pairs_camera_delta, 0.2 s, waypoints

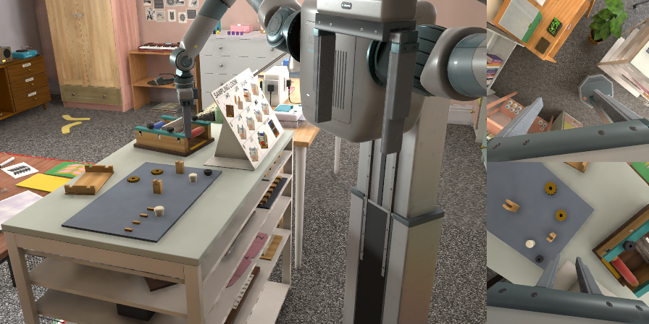R -199 -106 1747, 2 92 39, -19 -38 91, 39. L 144 -46 637, 2 92 38, -45 -33 83, 128. Base. Camera 698, -2 -92 -38

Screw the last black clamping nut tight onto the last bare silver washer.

R: position x=+14 y=+15 z=-25 rotation rx=-0.4 ry=-12.8 rz=-5.6 | L: position x=+0 y=+0 z=+0 rotation rx=+0.0 ry=+0.0 rz=+0.1 | base forward=+0 left=+0 turn_left=+0.0
